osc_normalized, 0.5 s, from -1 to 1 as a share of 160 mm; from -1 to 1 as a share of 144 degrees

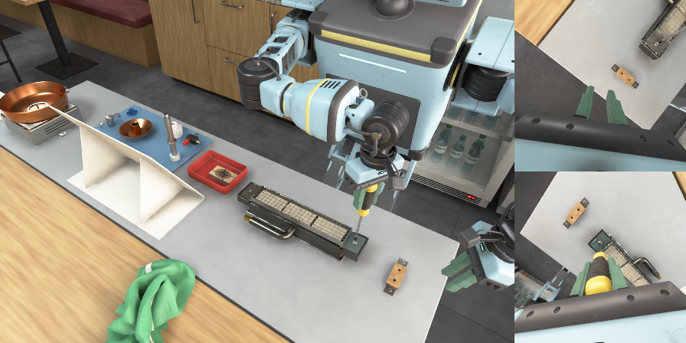R 406 128 201, -1 0 -100, 86 -51 -1, 29. L 460 343 151, 16 -34 -93, -90 -44 1, 24. Base. Camera 1005 264 802, -60 -44 -67, -58 82 -1

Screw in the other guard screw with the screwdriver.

[-0.003, 0.005, -0.038, -0.002, -0.001, -0.016, 0.99, 0.000, 0.000, 0.000, 0.000, 0.000, 0.000, 0.57, 0.000, 0.000, 0.000]
